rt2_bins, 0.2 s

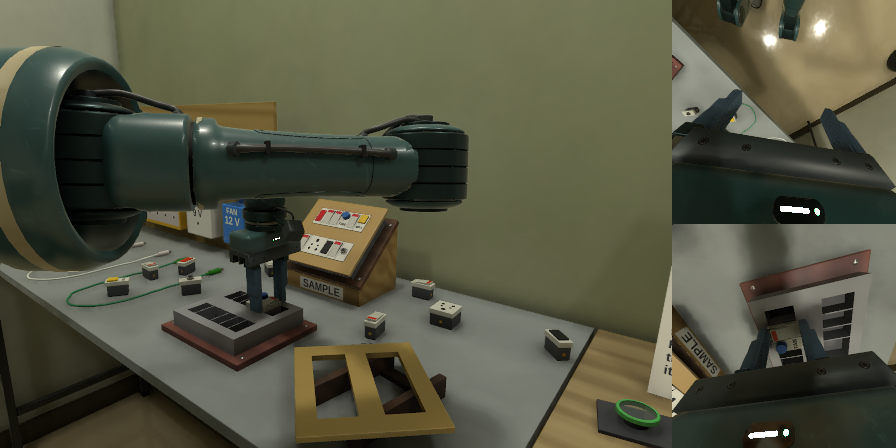R 358 -329 833, 1 -1 -100, -77 64 -1, 41. L 296 148 1029, 0 0 -100, 0 100 0, 110. Base. Camera -327 -431 1116, 97 -1 -22, -1 -100 0

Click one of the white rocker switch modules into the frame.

0 128 128 127 128 127 128 182 128 128 128 128 128 128 0 128 128 128
